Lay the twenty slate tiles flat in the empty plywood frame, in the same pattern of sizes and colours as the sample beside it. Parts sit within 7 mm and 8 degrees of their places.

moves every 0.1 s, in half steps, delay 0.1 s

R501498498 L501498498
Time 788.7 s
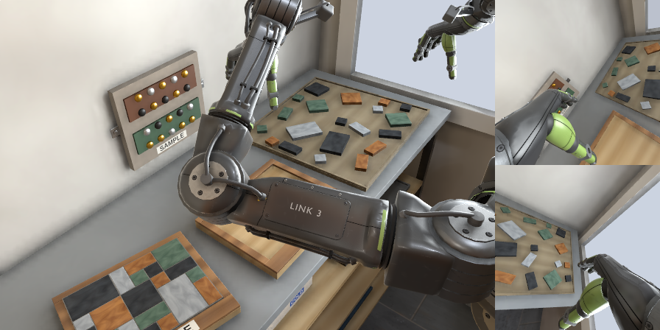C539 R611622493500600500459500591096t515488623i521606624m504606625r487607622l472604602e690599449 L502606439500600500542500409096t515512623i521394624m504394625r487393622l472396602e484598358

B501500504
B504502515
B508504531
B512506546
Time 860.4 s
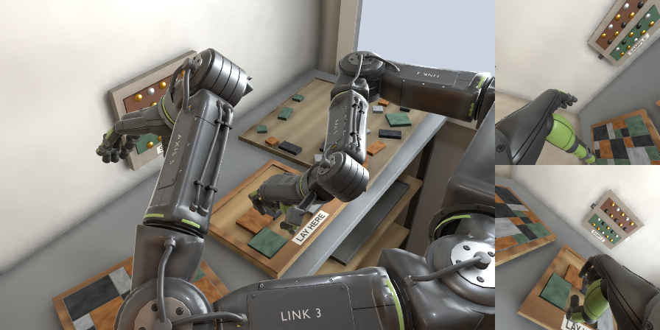C539 R504657396487599511425483564022t516520606i517572608m506544574r490540566l478539560e552606446 L454607381471594485579515440096t515512623i521394624m504394625r487393622l472396602e475596305

R504518480503500505500e491532482
R503518487502500504500e496538486
R502518491500500503500e499532492
R504518495e501528493
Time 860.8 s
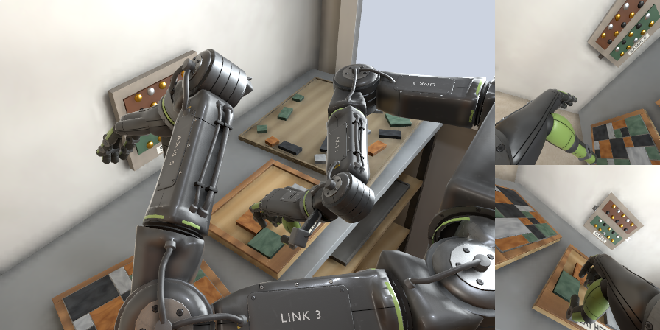C539 R504661393484598513426479564022t516521606i517572607m506544574r490540566l478539560e551613443 L454607381471594485579515440096t515512623i521394624m504394625r487393622l472396602e475596305

R503516500e503524497
R503514500e504528498
hold
R503500500
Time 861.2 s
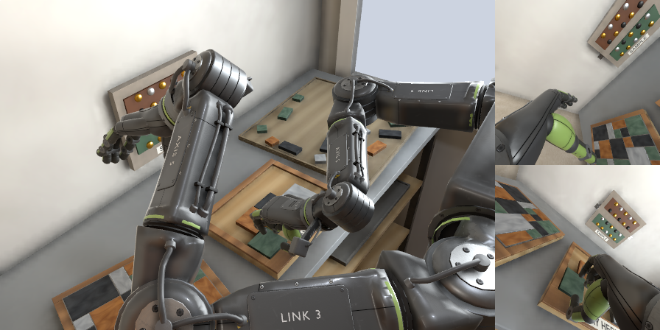C539 R504665392484598513426479564022t516521606i517572608m506544574r490540566l478539560e552618442 L454607381471594485579515440096t515512623i521394624m504394625r487393622l472396602e475596305

hold
hold
R502506501e503512500
R502512501502500501500e504522498
R499508504e506524499
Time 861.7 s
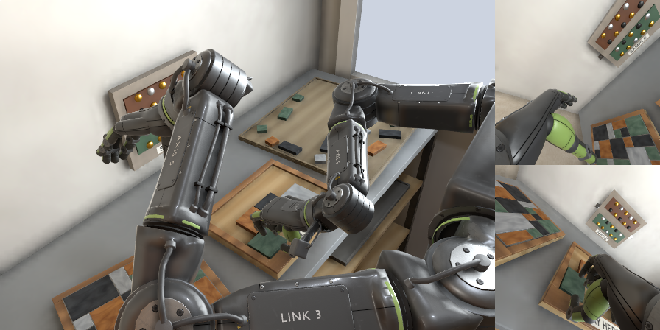C539 R504666392484598513426479564022t516521606i517572608m506544574r490540566l478539560e552620442 L454607381471594485579515440096t515512623i521394624m504394625r487393622l472396602e475596305

R495500506e506518502
R495498506e503508503
R496498505
hold
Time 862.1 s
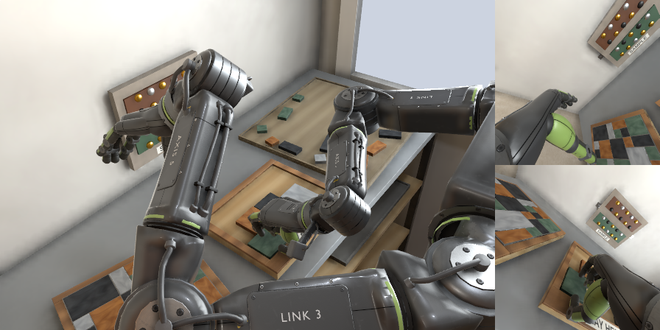C539 R503667393483598514426479564022t516521606i517572608m506544574r490540566l478539560e553622443 L454607381471594485579515440096t515512623i521394624m504394625r487393622l472396602e475596305

hold
R506494499
R508490496
R508484496
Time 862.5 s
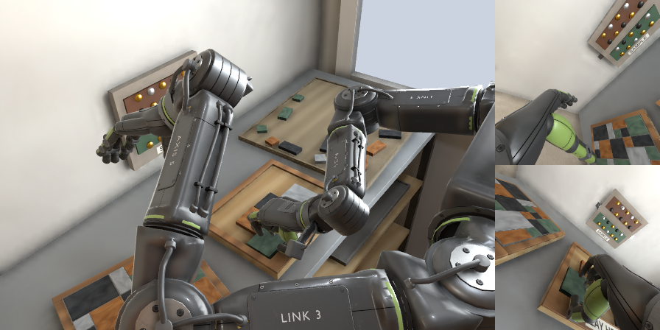C539 R503666393483598514426478564022t516521606i517572608m506544574r490540566l478539560e553622443 L454607381471594485579515440096t515512623i521394624m504394625r487393622l472396602e475596305

R505482497
R503486500
hold
hold
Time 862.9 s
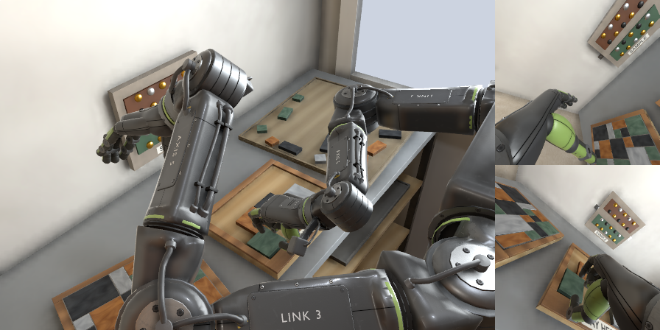C539 R503663393483598514426478564022t516521606i517572608m506544574r490540566l478539560e553621443 L454607381471594485579515440096t515512623i521394624m504394625r487393622l472396602e475596305

hold
R503492500t499491505i498509505
R503486500
R503480500
R503480500
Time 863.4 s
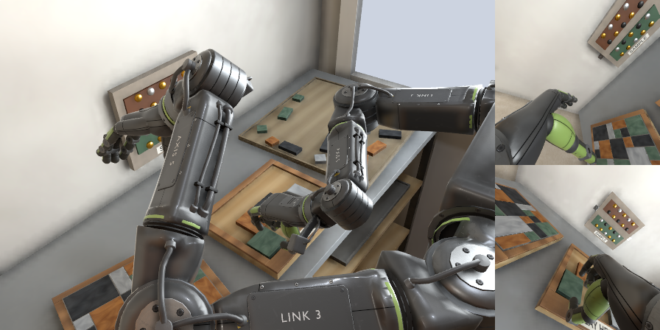C539 R503662393483598514426478564034t515513611i515580612m506544574r490540566l478539560e552620443 L454607381471594485579515440096t515512623i521394624m504394625r487393622l472396602e475596305

R503486500i500501500
hold
hold
hold
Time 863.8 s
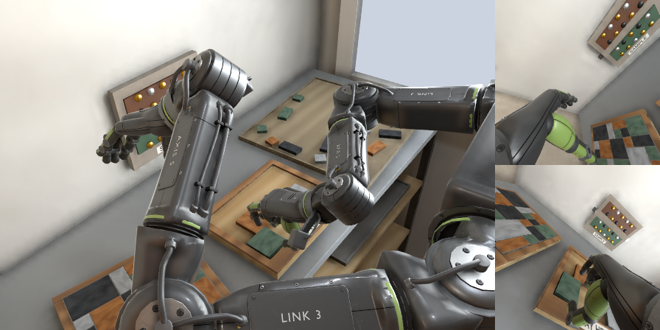C539 R503660393483598514426478564036t515512611i515582612m506544574r490540566l478539560e552619443 L454607381471594485579515440096t515512623i521394624m504394625r487393622l472396602e475596305

Rt500500501i500501502m500500501
Rt501496506i501506507m500501511
Rt503488512i503515512m499514535
Rt498481511i506520510m499537547
Rt499481506i505517504m500558538
Rt501487501i506507500m501545518
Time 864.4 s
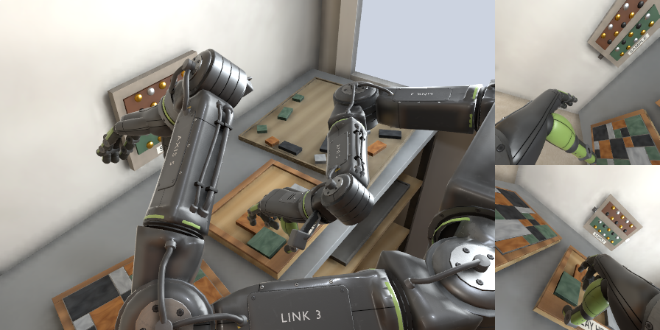C539 R503660393483598514426478564071t516497624i519602625m505564617r490540566l478539560e552619443 L454607381471594485579515440096t515512623i521394624m504394625r487393622l472396602e475596305

Rt500494499i504502499m501527502
Ri503501500m501512499
Ri501501500
hold
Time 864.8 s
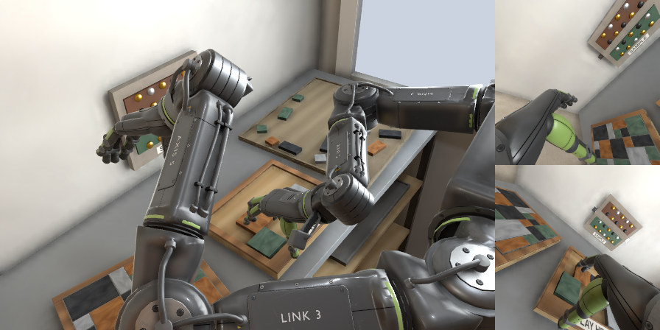C539 R503660393483598514426478564096t515488623i524606624m506604625r490540566l478539560e552619443 L454607381471594485579515440096t515512623i521394624m504394625r487393622l472396602e475596305

hold
R505490504t500516501i500488501m500487500
R507484511e503482513
R517486529498498499500i500487500m500488500e512466530
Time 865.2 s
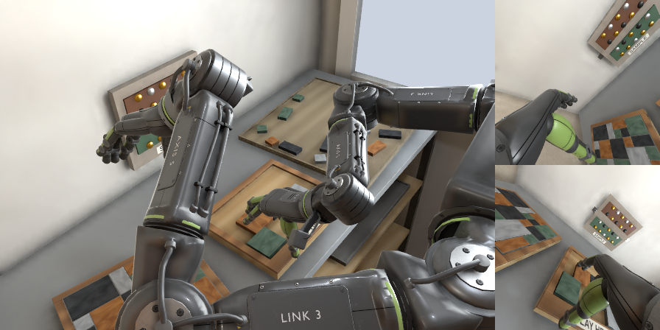C539 R504659393483598514426478564089t515495624i523599626m506600625r490540566l478539560e552618444 L454607381471594485579515440096t515512623i521394624m504394625r487393622l472396602e475596305

R527494550497496497500t500502500i500499500m500499500r500500499e526450554
R537498571497494495500t500508500i500494500m500494500r500501498l501500498e545446575
R543498587497494495500t500501500i500498500m500497500r500501500l501500500e566468587
R548498596497492495500i500497500e586482593
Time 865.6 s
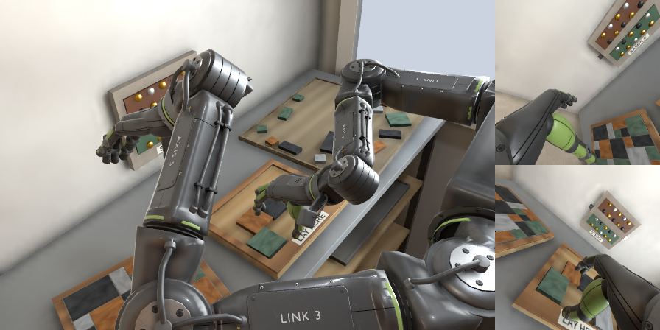C539 R510658405485598511423481562070t515506624i524591626m506591625r490540565l479539559e562608459 L454607381471594485579515440096t515512623i521394624m504394625r487393622l472396602e475596305

R551498598497492495500t500497500r500500501l500500501e600488589
R553498600497492495500e616486586
R551496598497492495500e626496574
R552498601497492495500
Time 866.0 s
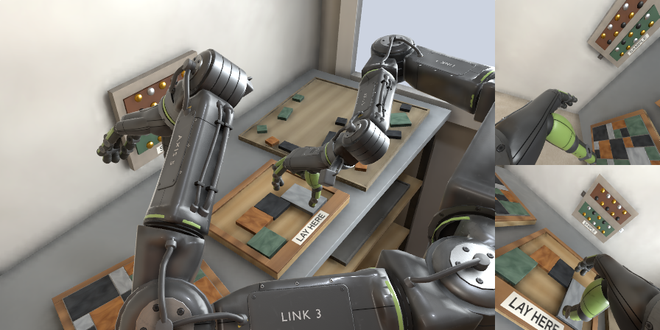C539 R521658426488599508419486557071t515504624i524590625m506590625r490541566l479539560e587606476 L454607381471594485579515440096t515512623i521394624m504394625r487393622l472396602e475596305

R552498601497492495500
R552498601497492495500
R552496601497492495500
R552498601497492495500e633486505
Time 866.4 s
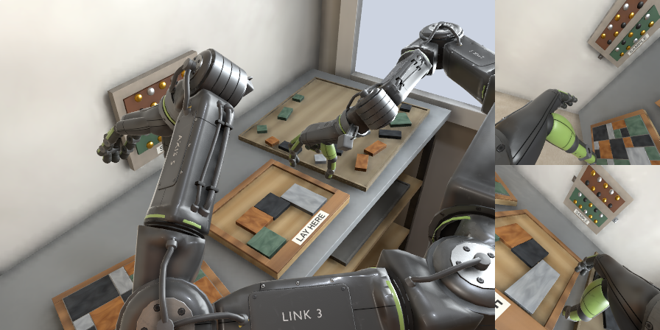C539 R532658447492600505415490552071t515504624i524590626m506590625r490541566l479539560e618605484 L454607381471594485579515440096t515512623i521394624m504394625r487393622l472396602e475596305

R550498600497492495500e620486495
R549500599497492495500e608492487
R548504596497492495500e589498482
R543510584498494496500e568500483
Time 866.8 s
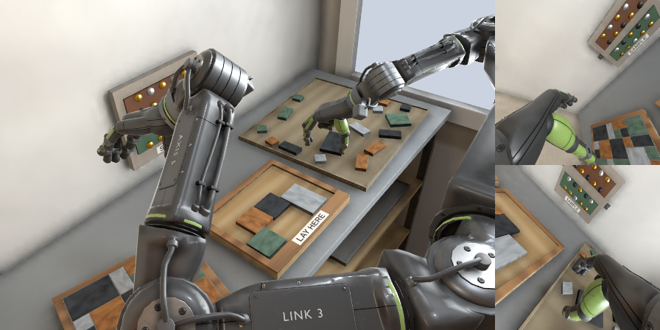C539 R543658469496600501412495547071t515504624i524590626m506590625r490541566l479539560e641603481 L454607381471594485579515440096t515512623i521394624m504394625r487393622l472396602e475596305

R537518569498494496500
R523526545
R512528523501498498500
R505518507501498498500
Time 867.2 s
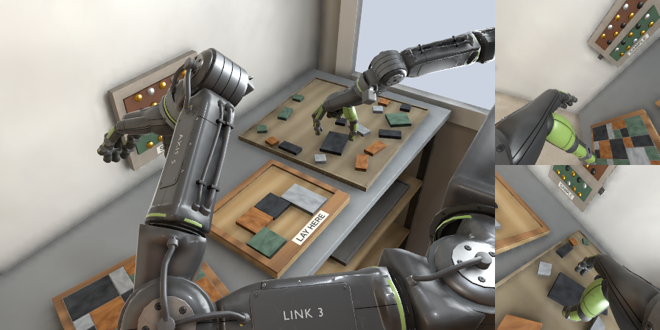C539 R550663482498600500410498544071t515504624i524590626m506590625r490541566l479539560e648604478 L454607381471594485579515440096t515512623i521394624m504394625r487393622l472396602e475596305

hold
hold
hold
hold
hold
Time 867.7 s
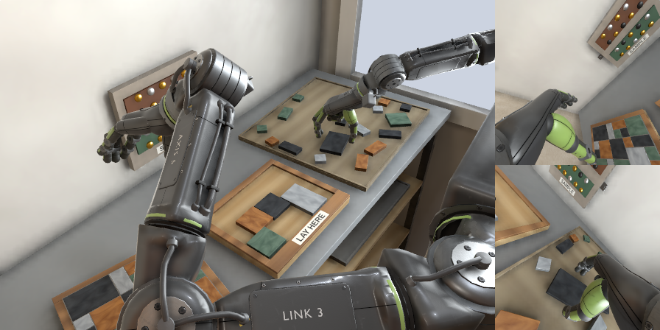C539 R550664482499600500410499543071t515504624i524590626m506590625r490541566l479539560e648604479 L454607381471594485579515440096t515512623i521394624m504394625r487393622l472396602e475596305

R500496497
R498496496
hold
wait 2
R501508498t500505500i500496500m500495500
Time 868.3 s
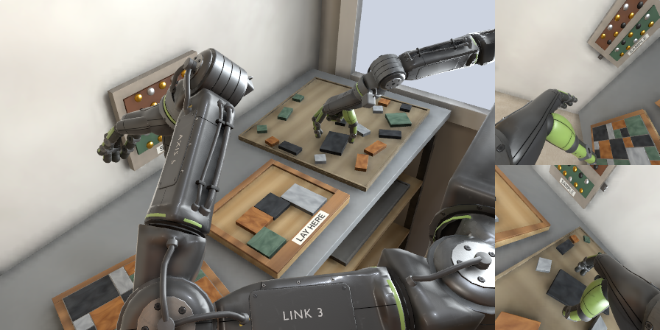C539 R550664482499600500410499543071t515504624i524590626m506590625r490541566l479539560e648604479 L454607381471594485579515440096t515512623i521394624m504394625r487393622l472396602e475596305

R501516498
R501518498t500505500i500496500m500495500
R501514498t500505500i500495500m500495500
R501508498t500504500m500495500
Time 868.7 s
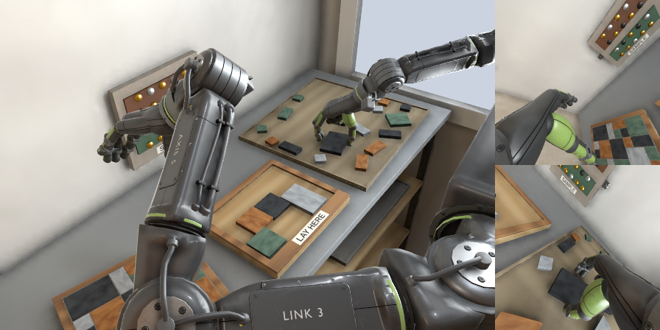C539 R550668482499600500410499543062t515509624i523586626m506585625r490541566l479539560e647605479 L454607381471594485579515440096t515512623i521394624m504394625r487393622l472396602e475596305

Rt500504500i500495500m500495500
Rt500505500i500495500m500495500
Rt499500500i500495500m500501500
Rt500502500i500499500m500499500
Rt500508500i500498500m500497500r500500499l500500499
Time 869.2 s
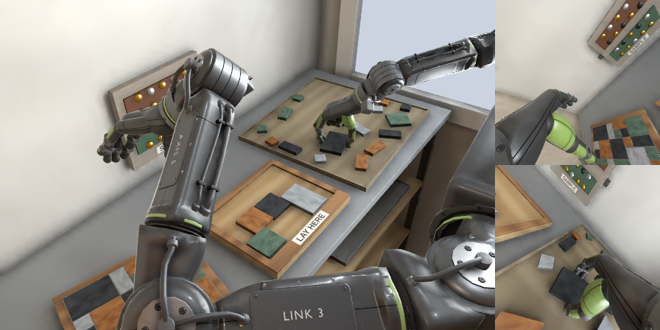C539 R550668482499600500410499543057t515509624i524580626m506581625r490541566l479539560e647605479 L454607381471594485579515440096t515512623i521394624m504394625r487393622l472396602e475596305

Rt501513499i500496499m500494499r500500497l501500497
R503498500t501515499i500495499m500494499
R501488498t501515499i499494500m500493499r500500497
R500476497i499493500r500500497l501500497
R490460490502502501500
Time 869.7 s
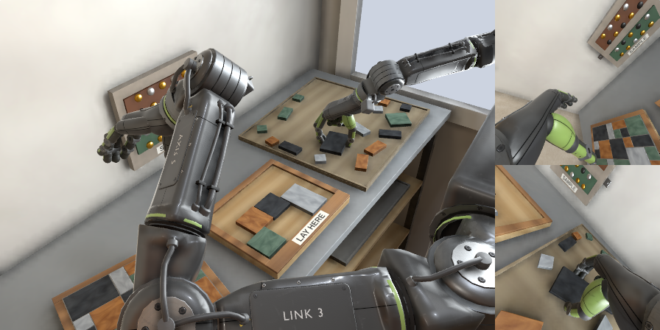C539 R550667482499600500410499543054t515511624i524580626m506580625r490540563l479539557e647605479 L454607381471594485579515440096t515512623i521394624m504394625r487393622l472396602e475596305

R481452479500504500500m500492498r500500497
R462456458500506500500r500500497l500500498
R443470441500506497500e421488521
R429482429500508497500r499501497l500500498e396490521
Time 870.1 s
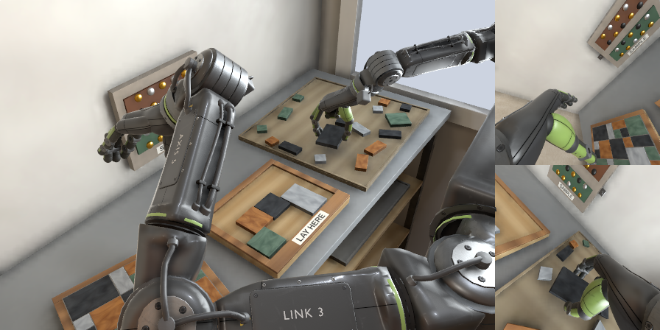C539 R544659476499600500411499546054t515511625i523580626m506580625r491540559l479539554e638603482 L454607381471594485579515440096t515512623i521394624m504394625r487393622l472396602e475596305

R422490424500508497500e383492514
R422496421501508498500e375496504
R424496423500508500500r500501499l500501499e379496494
R422496421498508499500
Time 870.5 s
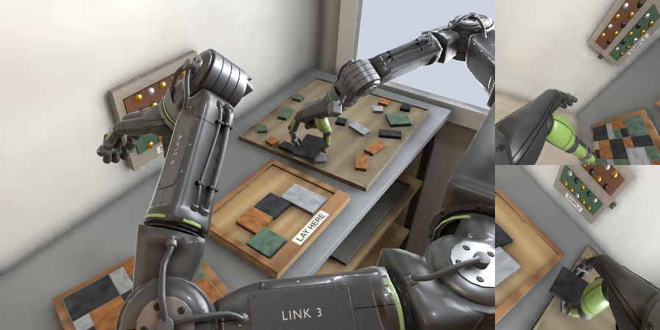C539 R527657460501600500414501551054t515511625i523580626m506580625r490541557l479539552e612602483 L454607381471594485579515440096t515512623i521394624m504394625r487393622l472396602e475596305

R424498423498508499500
R422496421500508500500i500493499r500501499l500501499
R425498424500508500500e386500454
R424496423498508499500e390496445
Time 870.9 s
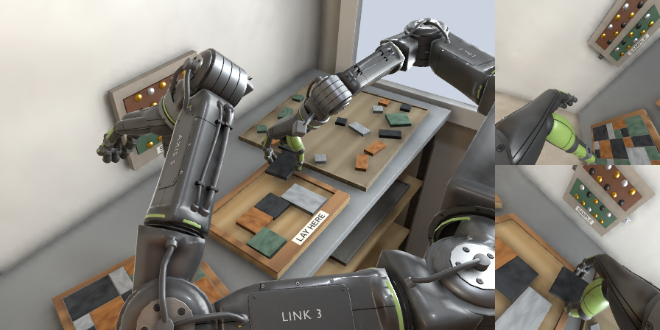C539 R509658444502600499418502557054t515511625i524580626m506580625r490542557l478541551e587602476 L454607381471594485579515440096t515512623i521394624m504394625r487393622l472396602e475596305

R424496423498508499500e397500440
R425498424500508500500e405504430
R427496428500508500500e416502429
R438504437498508499500e429506432
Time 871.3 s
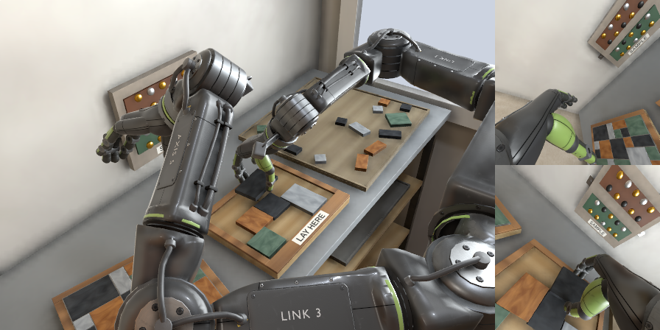C539 R492658428503600498421504562054t515511625i524580625m507580625r490542556l478541551e566602462 L454607381471594485579515440096t515512623i521394624m504394625r487393622l472396602e475596305

R448502447499506502500
R465510464499504502500
R479514475
R492508488
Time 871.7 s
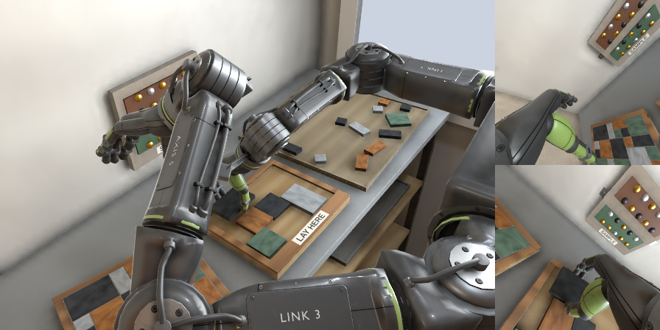C539 R481660418504600496424505565054t515511625i524580625m507580625r490542556l478541551e557605452 L454607381471594485579515440096t515512623i521394624m504394625r487393622l472396602e475596305

R500500497502500501500
hold
hold
hold
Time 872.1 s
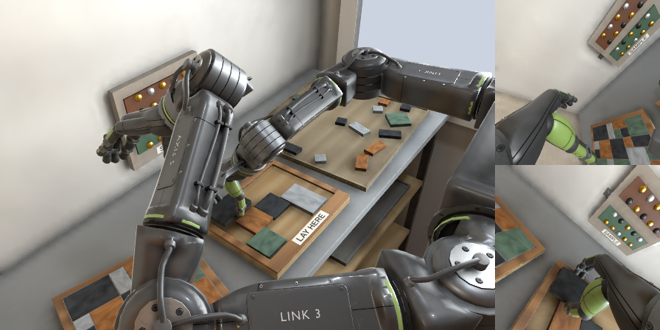C539 R480661417503600497424505565054t515511625i524580625m507580625r490542556l478541551e556605452 L454607381471594485579515440096t515512623i521394624m504394625r487393622l472396602e475596305

hold
R503496503
R505496504
hold
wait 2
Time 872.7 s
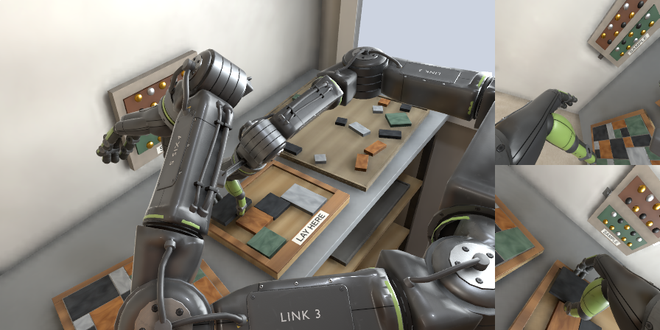C539 R481661417503600497424504565054t515511625i524580625m507580625r490542556l478541551e557605452 L454607381471594485579515440096t515512623i521394624m504394625r487393622l472396602e475596305

R503502503499502502500
R503506503
R503506503
R503506500
R501506498
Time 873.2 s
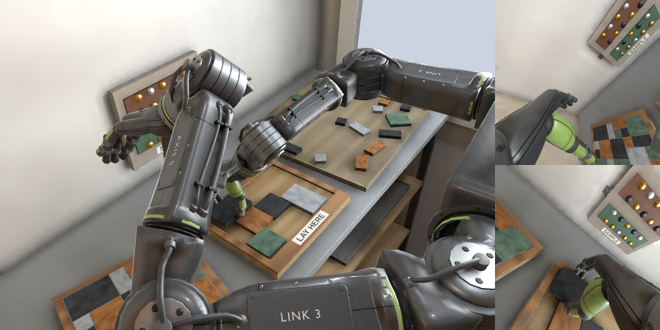C539 R481662418503600497425504566054t515511625i524580625m507580625r490542556l478541551e557606452 L454607381471594485579515440096t515512623i521394624m504394625r487393622l472396602e475596305

R503504497
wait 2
R503498500
hold
Rt501511499i499495499m500495499r500501500l500501500
Rt500504500i500498500m500498500r500501500
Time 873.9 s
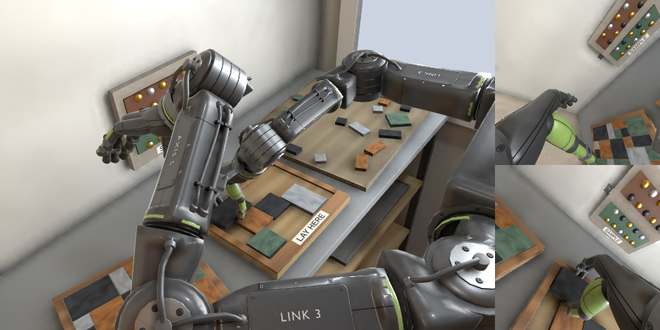C539 R481663417503600496425505566054t515511625i524580625m507580625r490542556l478541551e557606452 L454607381471594485579515440096t515512623i521394624m504394625r487393622l472396602e475596305

Rt500499500i500501500m500501500r500499500l500499500
R503496500t500497500i500503500m500503500r500499500l500499500
R503494500t500495500i500505500m500505500
R503484500t500492500i500509500m500509500r500499504l500500503
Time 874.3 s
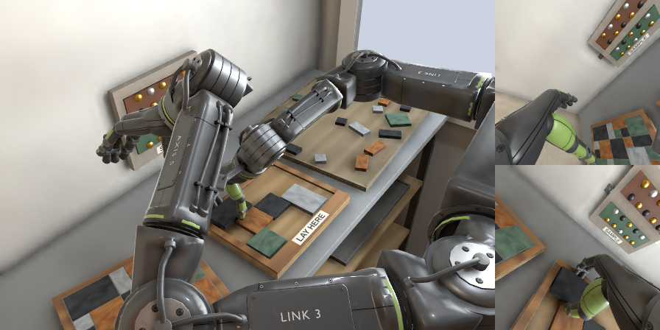C539 R481663417503600496425505566058t515509625i524582625m507582625r490542556l478541551e557606452 L454607381471594485579515440096t515512623i521394624m504394625r487393622l472396602e475596305

R506476502500502500500t500495500l501499503
R522474518500506500500r500499508l501499506
R543478532500508500500i500501500m500501500l501500504e525484533
R563484549502512501500l500500503e543482548
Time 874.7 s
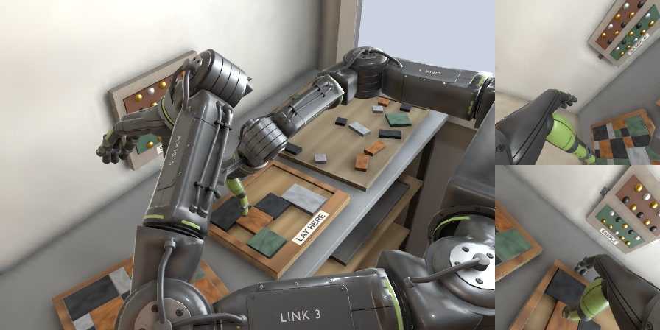C539 R483659419503600496426504568072t515503625i524590625m507590625r490540562l479539556e559604456 L454607381471594485579515440096t515512623i521394624m504394625r487393622l472396602e475596305

R576490559502516501500r500500502l500500502
R585496564500516500500
R588496569500516500500r500500501l500500502
R591500572500518500500e579500559
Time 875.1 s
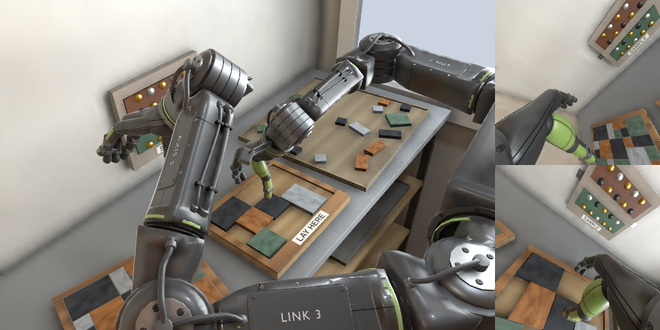C539 R500657431501600497434503575072t515503625i524590626m507590625r490540565l478540558e573603469 L454607381471594485579515440096t515512623i521394624m504394625r487393622l472396602e475596305

R593500570500518500500e581494550
R589498567501518498500l501499501
R591498569501518498500
R590498570502518501500
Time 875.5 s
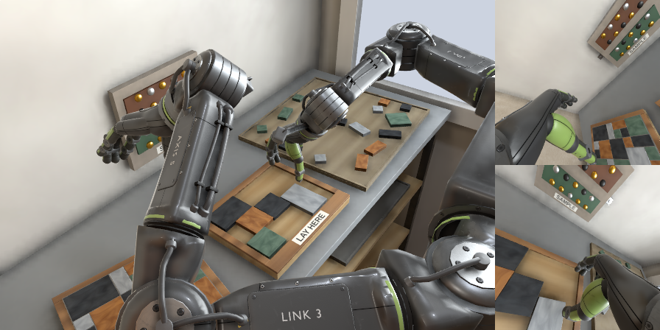C539 R519657446501600497445502583072t515503625i524590626m507590625r490540566l479539560e592602479 L454607381471594485579515440096t515512623i521394624m504394625r487393622l472396602e475596305

R590500570500518500500
R591498569501518498500e605498523
R591498569501518498500e608492516
R591498569503518500500e612498508
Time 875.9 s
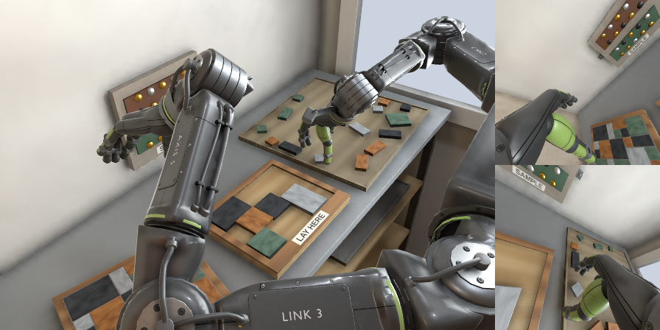C539 R539658461500600498457502590072t515503625i524590626m507590625r490540566l479539560e615602484 L454607381471594485579515440096t515512623i521394624m504394625r487393622l472396602e475596305

R588498569502518501500e611498497
R588500569500518500500
R591498569501518498500
R589496567503518500500
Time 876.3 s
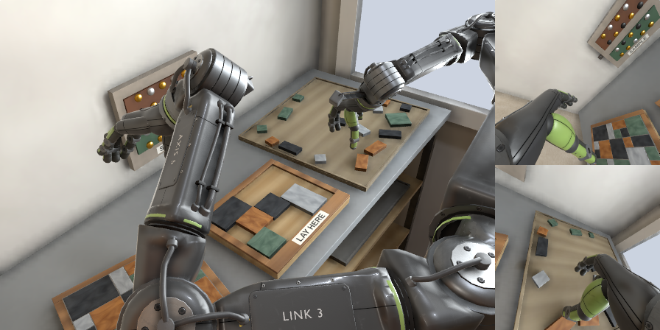C539 R559658476499600499469501595072t515503625i524590626m507590625r490540566l479539560e640603481 L454607381471594485579515440096t515512623i521394624m504394625r487393622l472396602e475596305

R588498566503518500500
R588500569500518500500
R588500569500518500500
R588500566503518500500
